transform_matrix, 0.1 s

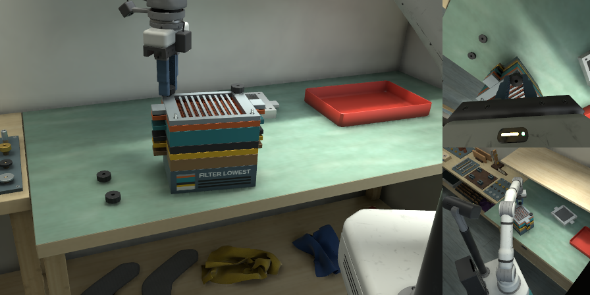R 382 535 976, -1 0 -100, 95 -31 -1, 26. Camera -539 426 1302, 90 0 -45, 1 -100 3
matrix: 0.313 0.950 -0.006 0.382 0.950 -0.313 -0.002 0.535 -0.003 -0.005 -1.000 0.976; gripper: 0.026

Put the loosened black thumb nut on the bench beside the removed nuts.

matrix: 0.224 0.975 -0.006 0.382 0.975 -0.224 -0.002 0.535 -0.004 -0.005 -1.000 0.976; gripper: 0.018
